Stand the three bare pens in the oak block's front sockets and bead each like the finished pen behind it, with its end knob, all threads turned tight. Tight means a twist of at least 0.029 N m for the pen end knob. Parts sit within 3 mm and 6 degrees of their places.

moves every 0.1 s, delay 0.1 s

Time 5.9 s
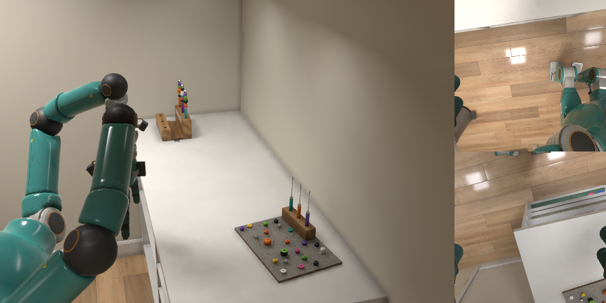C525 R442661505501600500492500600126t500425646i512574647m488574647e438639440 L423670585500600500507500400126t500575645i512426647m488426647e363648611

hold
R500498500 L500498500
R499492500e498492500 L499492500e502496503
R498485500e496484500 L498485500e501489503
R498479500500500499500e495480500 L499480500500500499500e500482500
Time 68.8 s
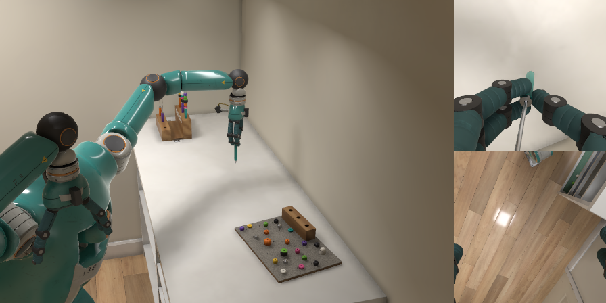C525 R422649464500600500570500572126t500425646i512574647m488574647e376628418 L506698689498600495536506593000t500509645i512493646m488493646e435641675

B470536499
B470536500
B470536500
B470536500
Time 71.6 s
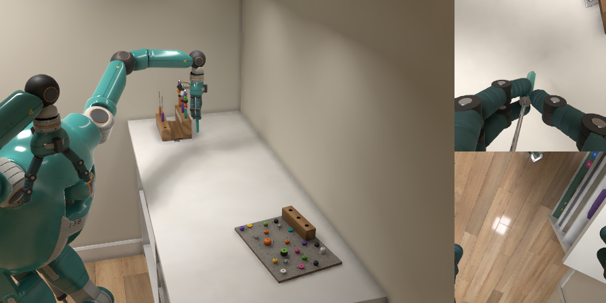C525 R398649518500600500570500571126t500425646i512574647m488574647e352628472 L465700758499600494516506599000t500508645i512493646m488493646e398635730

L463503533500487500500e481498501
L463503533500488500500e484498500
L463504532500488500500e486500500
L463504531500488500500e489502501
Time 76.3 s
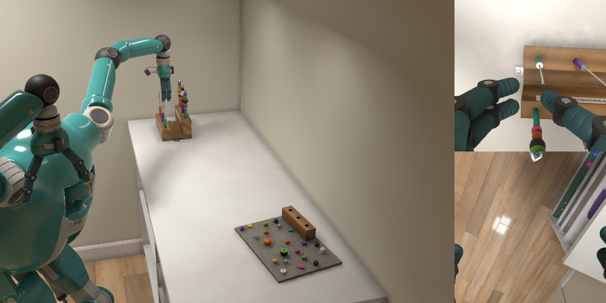C525 R398649518500600500570500571126t500425646i512574647m488574647e352628472 L432691786500600499476501597018t500518645i512482646m488483646e386632729

L527507455t500495498i500503499m500503499
L527508455t500499500i500500501m500501500e497493496
L528508456t500497499i500502500m500502500e501496498
L528508456499499500500t500495498i500504499m500504499e505497498
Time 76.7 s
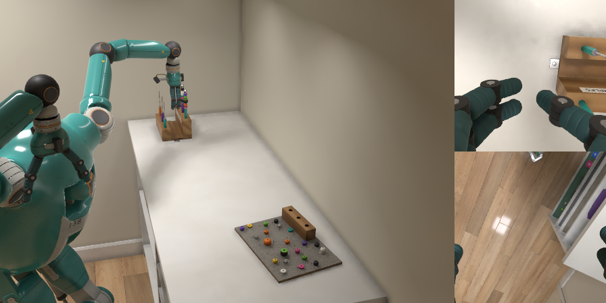C525 R398649518500600500570500571126t500425646i512574647m488574647e352628472 L445693766500600500475500597013t500515645i512484646m488485646e382626725

L527509456t500502501i500501500m500500501e508497498
L527509455e511498499
L528508455m500498501e514500500
L527508456500499500500e516502501
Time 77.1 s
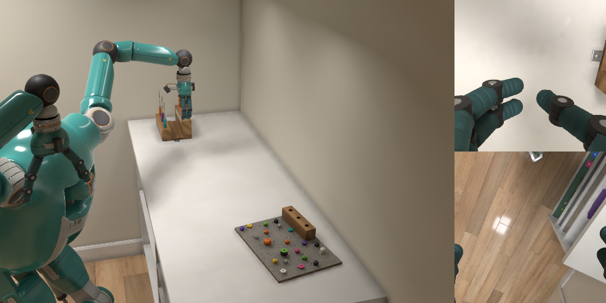C525 R398649518500600500570500571126t500425646i512574647m488574647e352628472 L457697747500600500474500597013t500516645i512485646m488485647e386625725

L527509455e519504502
L528509455e522506502
L527508456e524509502
L525507459e524511503
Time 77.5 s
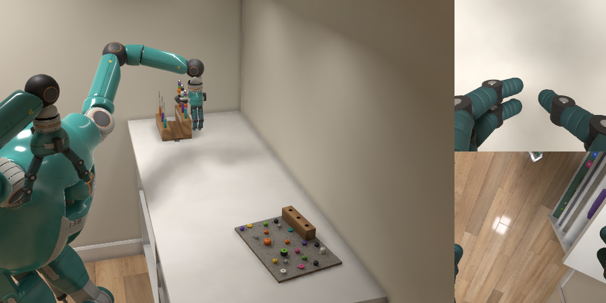C525 R398649518500600500570500571126t500425646i512574647m488574647e352628472 L469701727500600500473500596014t500516646i512485646m488485647e394627725

L522507465499499500500
L516505474
L511504482
L506502491
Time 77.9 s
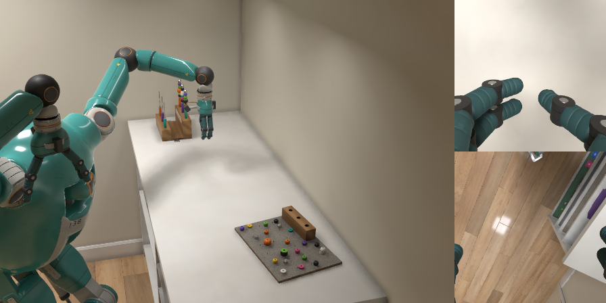C525 R398649518500600500570500571126t500425646i512574647m488574647e352628472 L477703713500600500473500596014t500516646i512485646m488485647e404631726

hold
hold
hold
B502498500
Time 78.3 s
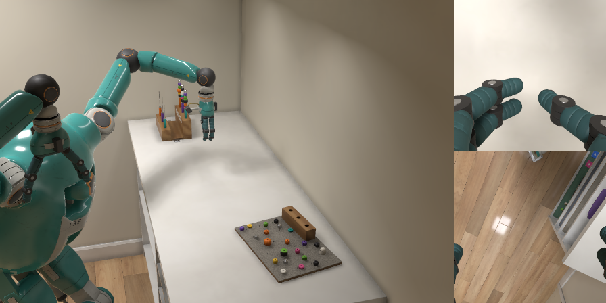C525 R398649518500600500570500571126t500425646i512574647m488574647e352628472 L478704712500600500473500596014t500516646i512485646m488485647e406633727

B507492500
B513483500
L501499497 B519476500
B523472500
